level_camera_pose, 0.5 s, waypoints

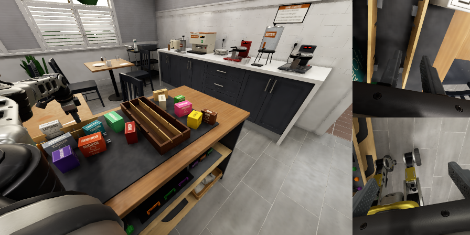R 291 204 13, 0 100 0, 81 0 -58, 110. L -522 388 536, -8 99 11, -64 -14 76, 30. Base. Head 35 35. Camera 470, 0 58 81, 100 0 0
R573551253500600500581500442110 L370597384492599511436486576030 B500500500 E500500

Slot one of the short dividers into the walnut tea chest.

L369605385492599512436486576030
